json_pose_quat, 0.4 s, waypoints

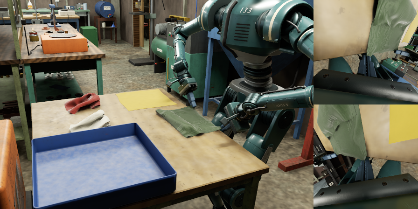R 203 -133 12, -1 67 -74, 0 -74 -67, 2. L 207 122 10, -1 -67 -74, -2 -74 67, 2. Base. Camera 873 958 518, -37 -85 -37, -92 40 2
{"right": {"position": [0.203, -0.133, 0.012], "rotation": [0.359, -0.934, -0.004, 0.004], "gripper": 0.002}, "left": {"position": [0.207, 0.122, 0.010], "rotation": [0.359, 0.933, -0.010, 0.000], "gripper": 0.002}, "base": [0.000, 0.000, 0.000]}

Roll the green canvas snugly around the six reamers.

{"right": {"position": [0.205, -0.133, 0.014], "rotation": [0.359, -0.933, 0.006, 0.007], "gripper": 0.000}, "left": {"position": [0.207, 0.123, 0.012], "rotation": [0.358, 0.934, 0.000, -0.002], "gripper": 0.000}}
